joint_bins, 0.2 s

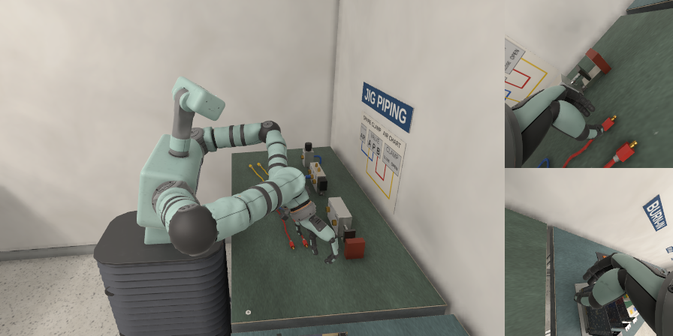R joints 131 99 -109 126 -140 103 -115, 491 -365 214, 0 0 -100, 71 -70 0, 25, tips 13 20 105, 17 58 105, 3 58 105. L joints 114 23 -97 97 -146 91 -95, 511 -73 58, -2 0 -100, -100 -8 2, 26, tips 13 -20 104, 18 -58 105, 3 -59 105. Torso joints 142. Base. Camera 308 -986 781, 2 90 -44, 100 -5 -5

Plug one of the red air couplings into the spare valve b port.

128 128 128 128 128 128 128 77 128 128 128 128 128 128 128 128 128 118 124 124 120 125 119 130 85 128 128 128 128 127 128 128 128 128 128 128 128 128
